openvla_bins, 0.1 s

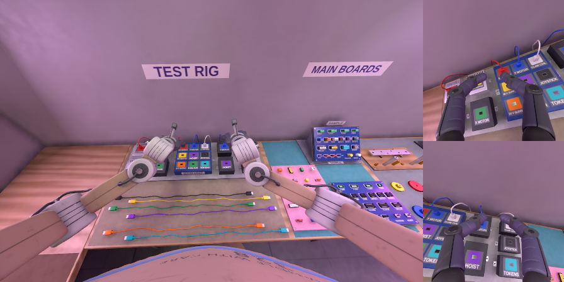R 100 -35 664, -2 -29 96, 98 -20 -4, 23, tips 0 -20 146, 0 20 147. L -174 -6 672, -4 -15 99, 95 31 9, 24, tips 0 21 146, 0 -20 147. Base. Head 0 48. Camera 1489, 0 -67 -75

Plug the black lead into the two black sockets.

134 127 121 119 132 117 47 128 128 128 128 128 128 112 133 123 118 122 146 50 128 128 128 128 128 128 128 128 128 128 128
